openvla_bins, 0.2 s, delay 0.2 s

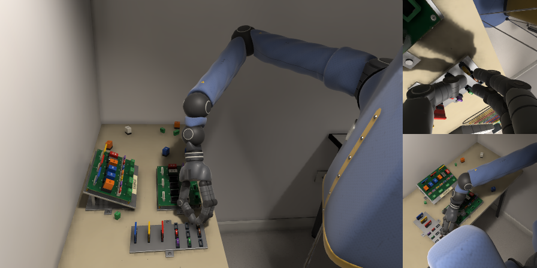R -14 264 993, 5 99 -11, 85 -10 -53, 8, tips 0 -16 176, 15 15 178, -15 15 178. Base. Camera 748, 7 -88 -47

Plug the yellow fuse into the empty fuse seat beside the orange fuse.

127 129 128 128 128 128 14 128 128 128 128 128 128 128 128 128 128 128 128
